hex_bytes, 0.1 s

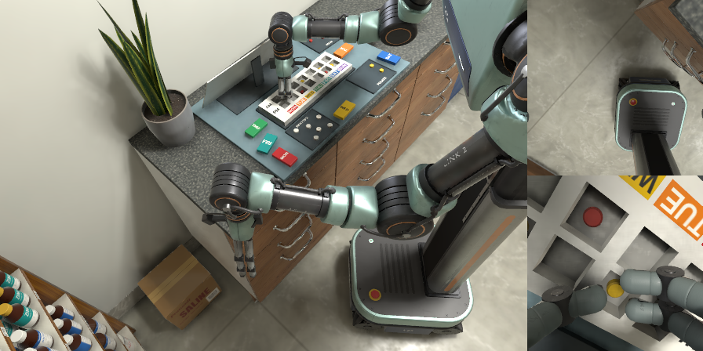R -34 879 936, 0 100 -5, -11 -5 -99, 10, tips 0 -14 129, 12 11 129, -12 14 131. L -132 794 363, 0 100 0, 9 0 100, 126, tips 0 75 145, 12 -74 147, -12 -74 147. Base. Camera 918, -11 82 56, 99 13 0

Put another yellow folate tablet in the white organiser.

81E81D7B7800800800DCD80080080080081A80D800800800800800800800800800000800800800800800800800800800800800800
